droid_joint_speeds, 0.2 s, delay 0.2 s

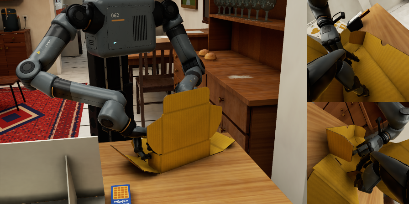R joints 15 52 -43 105 78 -39 -74, 501 -142 39, 38 11 -92, -5 99 10, 0, tips 17 35 107, 24 50 109, 6 45 63, -14 42 56. L joints 21 19 -45 91 55 -64 -48, 466 -25 17, 1 -2 -100, 0 100 -2, 61, tips 17 8 122, 28 -97 126, 6 -44 75, -13 -40 67. Torso joints 763. Base. Camera 1414 -721 589, -80 52 -30, 55 84 -3

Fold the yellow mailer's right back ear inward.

[-0.02, 0.02, 0.00, 0.04, -0.02, 0.01, 0.02, 1.00, 0.000, 0.000, 0.000, 0.000, 0.000, 0.000, 0.000, 0.000, 0.000, 0.000, 0.000, 0.000, -0.01, 0.16, 0.10, 0.54, -0.03, -0.31, 0.32, 0.47, -0.001, -0.027, 0.011, -0.001, -0.014, 0.002, 0.000, 0.000, 0.000, 0.000, 0.000, 0.000, 0.001, 0.000, 0.000, 0.00]
